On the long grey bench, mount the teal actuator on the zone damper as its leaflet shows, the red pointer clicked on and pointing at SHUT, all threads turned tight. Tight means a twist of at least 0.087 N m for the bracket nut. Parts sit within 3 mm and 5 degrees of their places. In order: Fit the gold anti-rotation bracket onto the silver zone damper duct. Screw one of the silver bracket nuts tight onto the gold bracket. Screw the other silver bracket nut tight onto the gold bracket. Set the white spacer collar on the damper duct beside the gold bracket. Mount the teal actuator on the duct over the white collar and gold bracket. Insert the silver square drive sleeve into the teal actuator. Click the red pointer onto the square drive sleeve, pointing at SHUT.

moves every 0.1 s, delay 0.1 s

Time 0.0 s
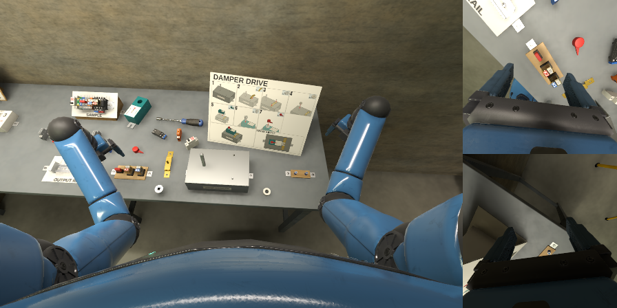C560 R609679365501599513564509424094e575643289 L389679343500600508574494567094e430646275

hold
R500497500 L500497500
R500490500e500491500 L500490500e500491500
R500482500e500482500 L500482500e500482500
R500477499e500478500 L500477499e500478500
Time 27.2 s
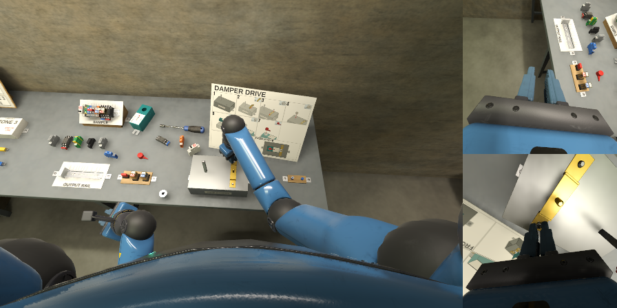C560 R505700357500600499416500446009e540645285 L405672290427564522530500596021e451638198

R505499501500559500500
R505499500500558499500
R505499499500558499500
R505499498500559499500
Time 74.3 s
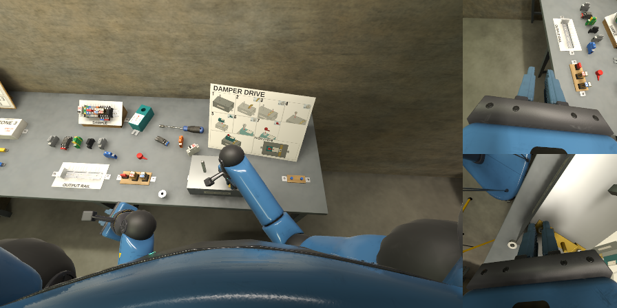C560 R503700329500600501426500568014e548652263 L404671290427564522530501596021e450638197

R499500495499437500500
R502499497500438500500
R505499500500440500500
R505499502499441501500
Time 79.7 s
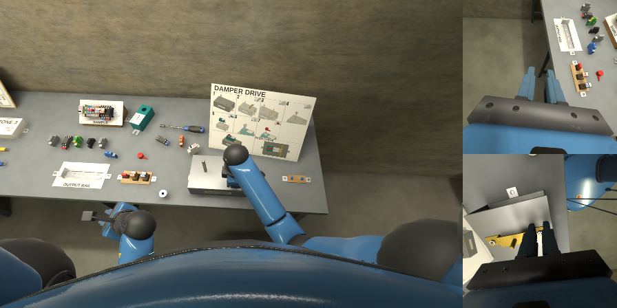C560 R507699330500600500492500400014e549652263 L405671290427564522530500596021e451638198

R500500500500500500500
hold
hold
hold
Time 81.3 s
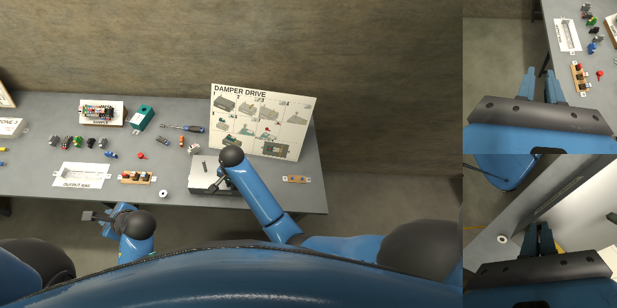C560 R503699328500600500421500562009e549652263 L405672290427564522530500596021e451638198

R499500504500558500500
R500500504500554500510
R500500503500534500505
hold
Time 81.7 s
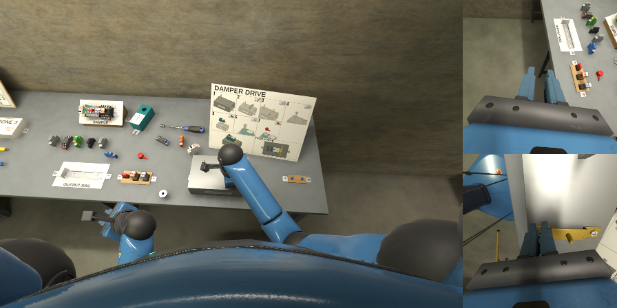C560 R503700330500600500496500600009e548651265 L405672290427564522530500596021e451638197

R500500500501502500500
R500500500501496500500
R501500499500475500500
R501500497500453500500
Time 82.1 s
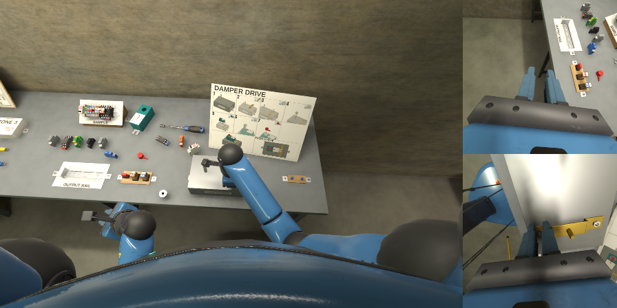C560 R502700330500600500505500600014e548651264 L405672290427564522530500596021e451638198

R500500497500442500500
R500500498500440500500
R502500498500441500500
R504500497500441500500
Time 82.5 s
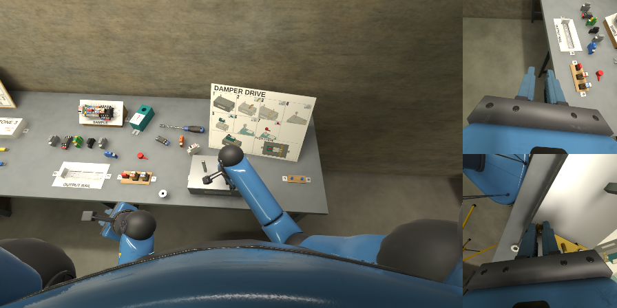C560 R503700329500600500432500573014e548652263 L405671290427564522530500596021e451638198

R504499498500441500500
R504499499500441500500
R504500500500441500500
R504500501500441500500
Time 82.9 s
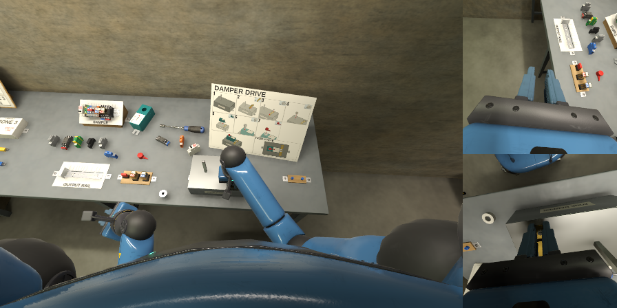C560 R505699328500600500400500492014e549652262 L405671290427564522530500596021e451638198

R504500503500441500500
R503500503500441500500
R502500503500442500500
R500499504500445500500
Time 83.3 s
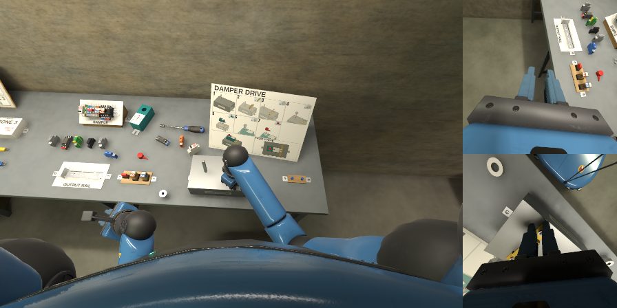C560 R507700328500600500444500417014e550652262 L405672290427564522530500596021e451638197

R500499504500466500500
R500500502500488500486
hold
hold
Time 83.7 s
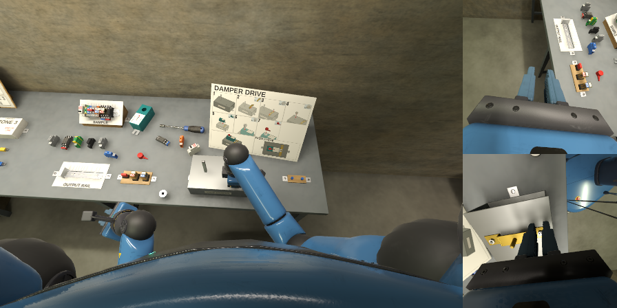C560 R507699330500600500494500400014e549652263 L405672290427564522530500596021e451638197

hold
hold
hold
hold
hold
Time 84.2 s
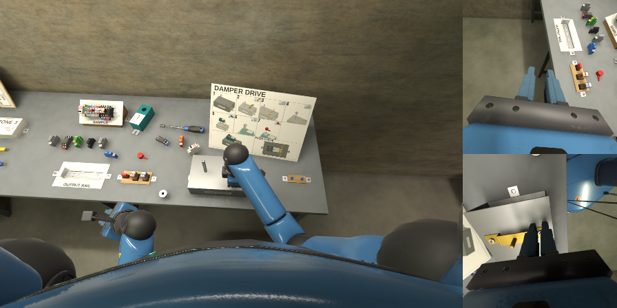C560 R507699330500600500494500400010e549652263 L405671290427564522530500596021e451638198

R499500499500525500500
R498500497500550500500
R497500497500559500500
R496500498500559500500
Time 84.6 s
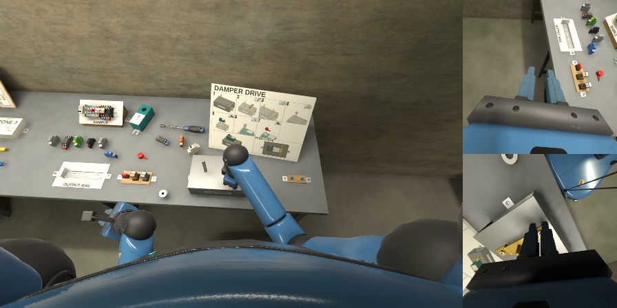C560 R506699329500600500448500414010e549652263 L405671290427564522530500596021e451638198

R496500499500559500500
R496500499500560500500
R495500500500560500500
R496500501500559500500
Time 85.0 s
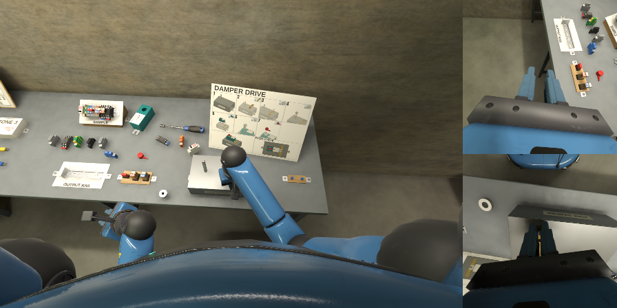C560 R505699328500600500401500488010e549652262 L405672290427564522530500596021e451638198

R496500502501559500500
R496500503501560500500
R497500504500559500500
R498500504500559500500
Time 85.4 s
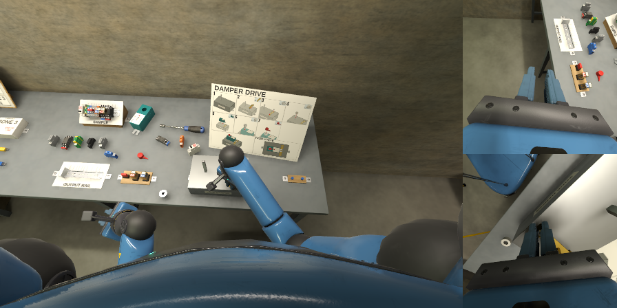C560 R503699328500600500429500570010e549652263 L405672290427564522530500596021e451638198

R499500505500559500500
R500500505500554500510
R501500503500534499504
R501500501500508499500
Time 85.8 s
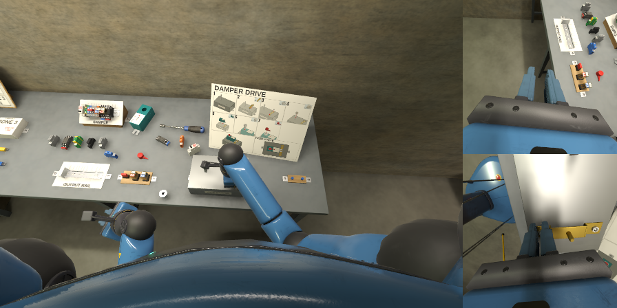C560 R502700330500600500502500600012e548651265 L405672290427564522530500596021e451638198

R501500500501477500500
R502500499501452500500
R502500498500442500500
R501500497500441500500
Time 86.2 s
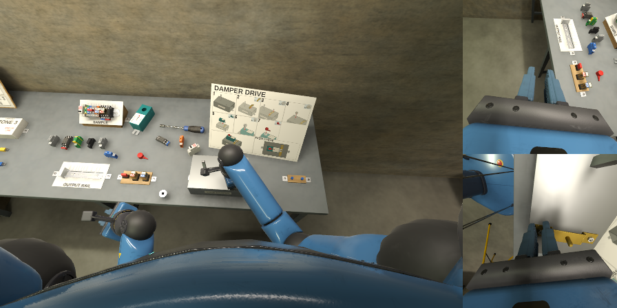C560 R503700329500600500460500592014e548651264 L405671290427564522530500596021e451638197

R501500497500440500500
R503500497500440500500
R504500499500441500500
R505500500500442500500
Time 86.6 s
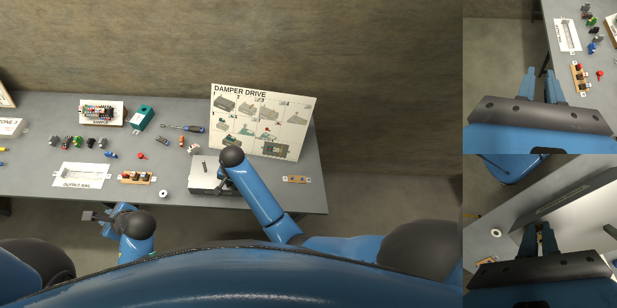C560 R504700328500600500403500525014e549652263 L405672290427564522530500596021e451638197

R505500500500442500500
R504500501500441500500
R503500502500441500500
R503499503500442500500
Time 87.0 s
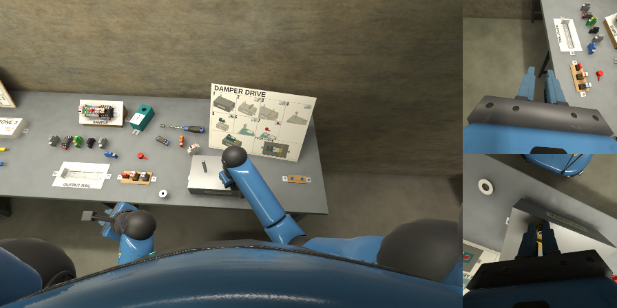C560 R506700328500600500420500440014e549652262 L405671290427564522530501596021e451638197

R502499504500441500500
R500499504500445500500
R499500504500466500500
R500500502500488500486
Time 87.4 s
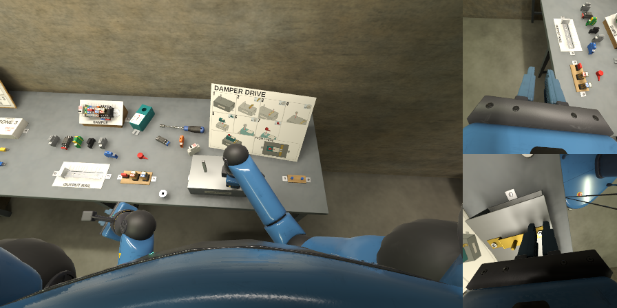C560 R506699330500600500489500401014e549652263 L405671290427564522530500596021e451638198

hold
hold
hold
hold
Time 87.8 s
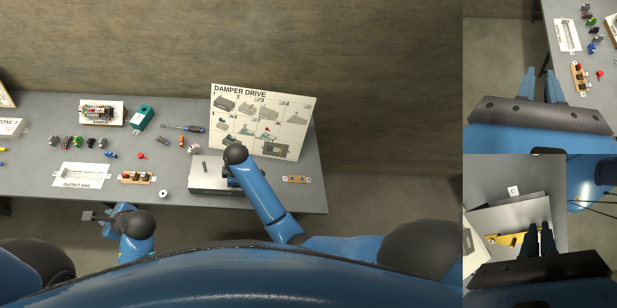C560 R507699330500600500493500400010e549652263 L405671290427564522530500596021e451638198

hold
R499500499500525500500
R498500497500550500500
R497500497500558500500
R497500497500559500500
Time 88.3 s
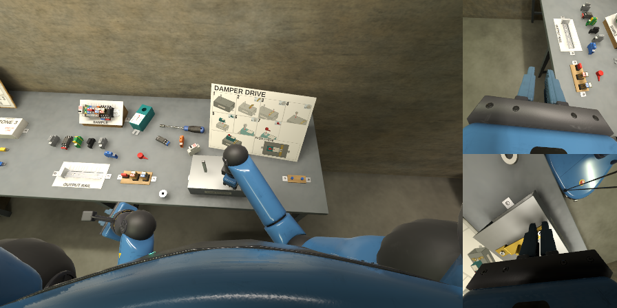C560 R506699329500600500448500415010e549652263 L405671290427564522530500596021e451638198

R496500498500559500500
R496500499500559500500
R496500500500559500500
R496500501500559500500
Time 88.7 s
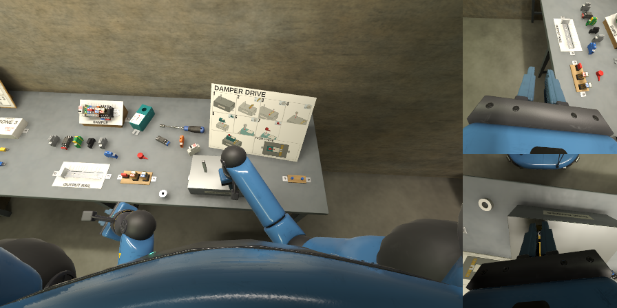C560 R505699328500600500401500488010e549652262 L405672290427564522530500596021e451638198

R496500502500559500500
R496500503500559500500
R497500504500558500500
R498500504500558500500
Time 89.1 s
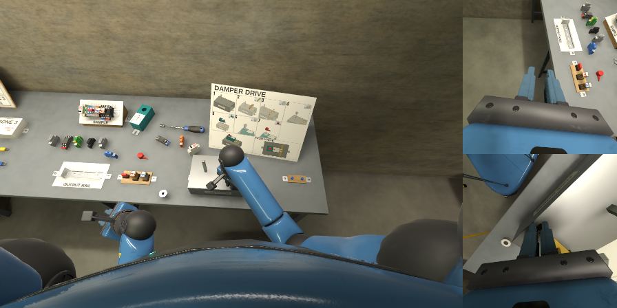C560 R503700328500600500429500570010e549652263 L405671290427564522530500596021e451638198

R499500504500559499500
R499500504500555499510
R500500503500534500504
R500500501501507500500
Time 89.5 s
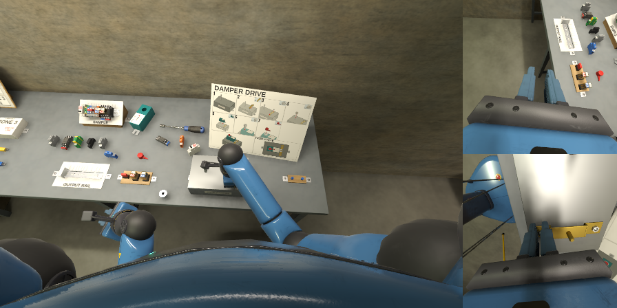C560 R502700330500600500503500600010e548651265 L405672290427564522530500596021e451638197

R501500499501477500500
R501500499501453500500
R501500497500443500500
R501500498500440500500
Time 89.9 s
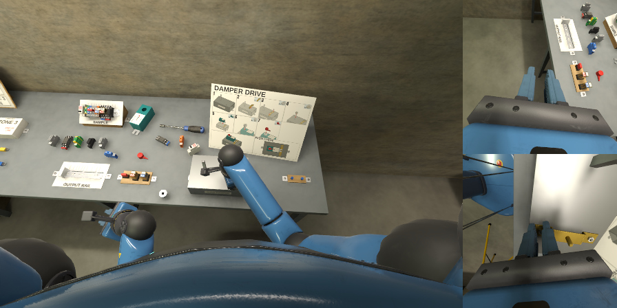C560 R503700329500600501461499592014e548652264 L405671290427564522530500596021e451638198

R503500497500440500500
R504500497500441500500
R504499498500442500500
R504499499500441500500
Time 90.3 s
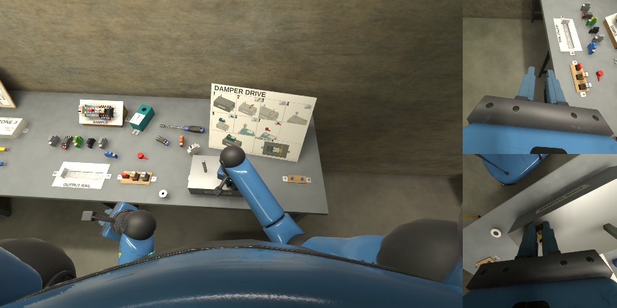C560 R504700328500600500403500526014e549652262 L405672290427564522530501596021e451638197

R504500500500441500500
R504500502500441500500
R503500503500441500500
R503500503500441500500
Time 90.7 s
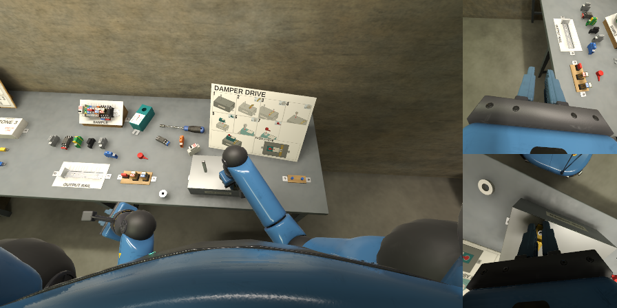C560 R506699328499600500420500440014e550652262 L405672290427564522530500596021e451638197

R502500503500442500500
R500500504501445500500
R499500504501466500500
R500499502500488500486
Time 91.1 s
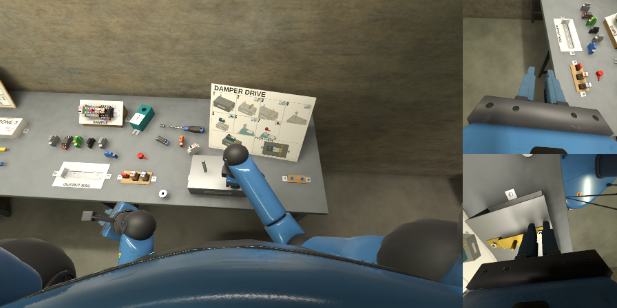C560 R506700330500600500489500401014e549652263 L405671290427564522530500596021e451638198

R500499501
hold
hold
hold
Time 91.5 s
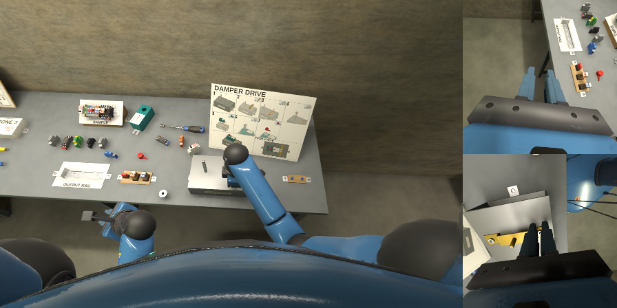C560 R507700330500600500494500400010e549652263 L405671290427564522530500596021e451638198

hold
hold
R499500499500516500500
R499500498500532500500
R499500498500538500500
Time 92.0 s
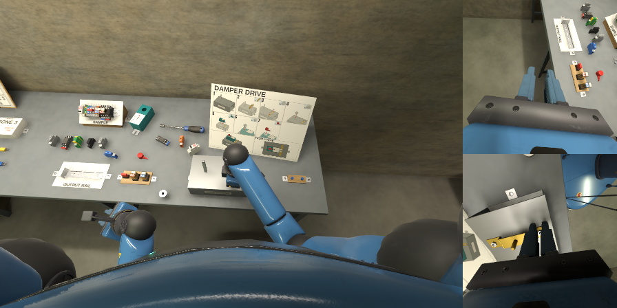C560 R507700329500600500477500403010e549652263 L405671290427564522530500596021e451638198

R499500498500536500500
R499500499500522500500
hold
hold
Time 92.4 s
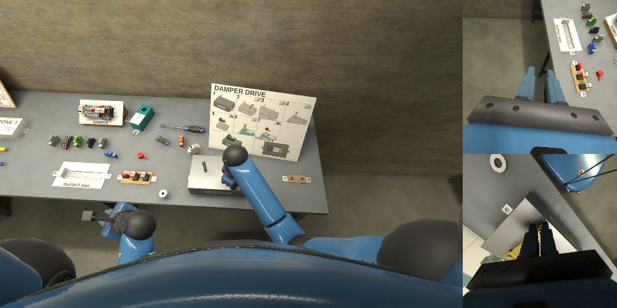C560 R506700329500600500441500420010e550652262 L405672290427564522530500596021e451638198

R499500499500524500500
R497500498500543500500
R498500499500531500500
R500500499500511500500
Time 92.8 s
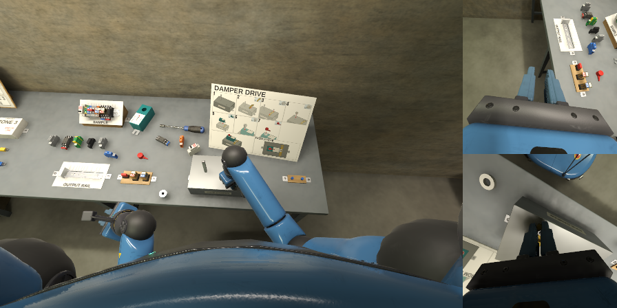C560 R506700328500600500415500447010e550652262 L405672290427564522530501596021e451638197

hold
hold
R499500499500524500500
R497500499500545500500
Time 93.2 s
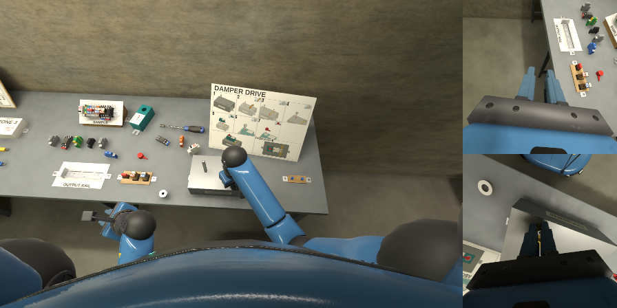C560 R505700328500600500410500456010e550652262 L405672290427564522530501596021e451638197

R498500499500532500500
hold
R500500500499502500500
hold
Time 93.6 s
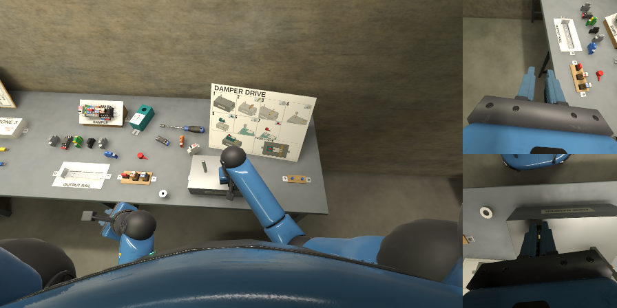C560 R505700328500600500400500492009e549652262 L405672290427564522530501596021e451638197

R500500500500501500500
hold
R500500500500505500500
R498500500500524500500
R497500500500541500500
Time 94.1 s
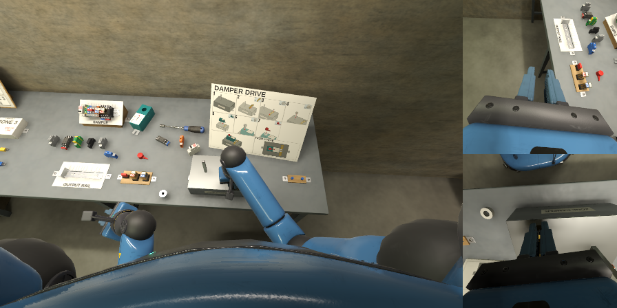C560 R505700328500600500400500495009e549652262 L405672290427564522530500596021e451638197

R498500500500530500500
R499500500500511500500
hold
R500500500500501500500
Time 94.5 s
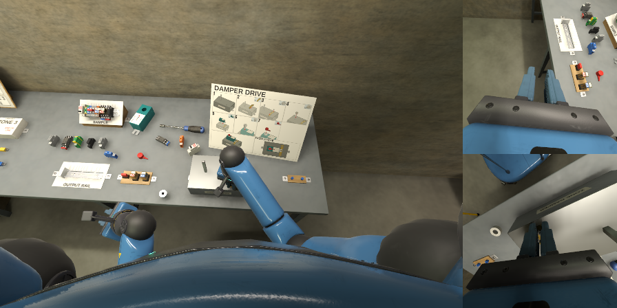C560 R504700328500600500406500533010e549652263 L405672290427564522530500596021e451638197

hold
R500500500500500500510
R500499500500500500504
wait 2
R500497500500501500540
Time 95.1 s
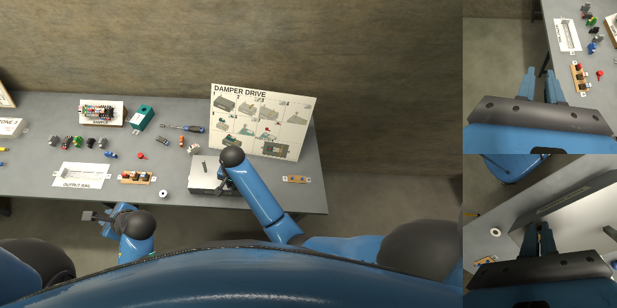C560 R504699328500600500406500534017e549652262 L405672290427564522530501596021e451638197

R501489499501502501500
R502480495503504503500
R508477485508511509500
R515478475513519515500
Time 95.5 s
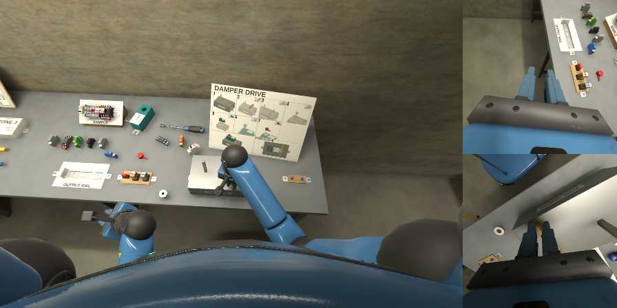C560 R505693326496600504408495539017e550652261 L405672290427564522530501596021e451638197

R520478468513525518500
R522477464511528520500
R523477464507529520500
R523478465503530520500
